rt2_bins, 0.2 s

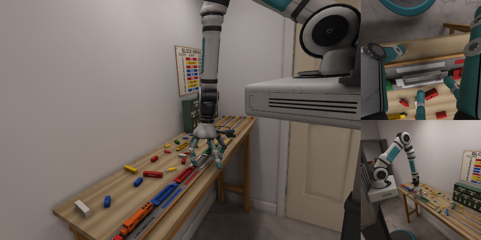R 396 141 32, 1 11 -99, 64 76 10, 97, tips 0 -56 147, 112 -36 130, 33 47 148, -33 45 147, -105 -34 136. Base. Camera -109 619 370, 78 -57 -24, -60 -79 -9

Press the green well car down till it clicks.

0 130 127 134 128 129 126 105 128 131 128 128 128 128 127 125 127 130 126 128 124 126 123 128 128 128
